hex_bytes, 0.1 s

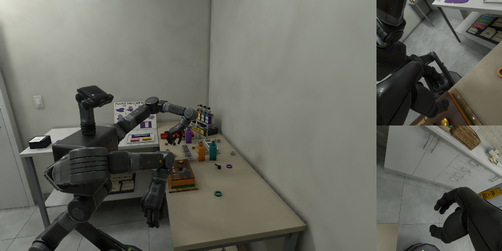R -115 582 621, 0 100 0, -30 0 -95, 32, tips 15 24 124, 24 70 126, 7 70 125, -10 40 66, -21 39 59. L -87 533 1237, 0 100 0, 100 0 -1, 31, tips 16 -24 124, 24 -70 125, 7 -70 125, -10 -40 66, -21 -39 60. Base. Camera 719, 0 32 95, 100 0 0

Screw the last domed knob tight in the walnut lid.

800800800800800800AB48008008008008008008008008008008008008008008008737CC8017FE7FD768AD2800800800800800800800800800800800800800800800800800800
